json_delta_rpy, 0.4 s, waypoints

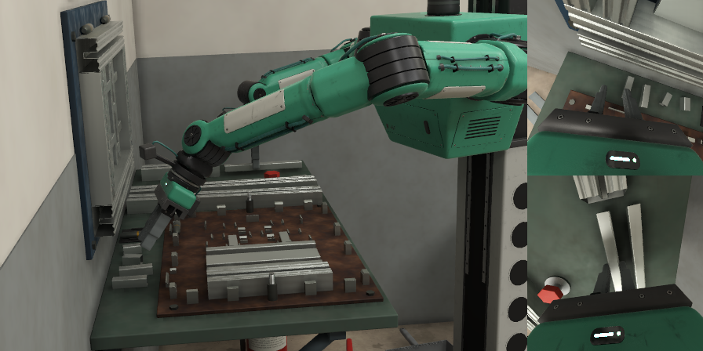R 278 -593 22, 0 0 -100, -31 -95 1, 18. L 792 125 99, 58 -9 -81, -15 -99 0, 31. Base. Camera 1105 1434 563, -37 -89 -26, -92 40 -4

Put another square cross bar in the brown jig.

{"right": {"position": {"x": 47.5, "y": 77.8, "z": 58.4}, "rotation": {"roll": 0.5, "pitch": 0.1, "yaw": 0.0}, "grip": 0.09}, "left": {"position": {"x": -0.1, "y": 0.0, "z": 0.0}}, "base": {"forward": -0.1, "left": -0.1, "turn_left": 0.0}}
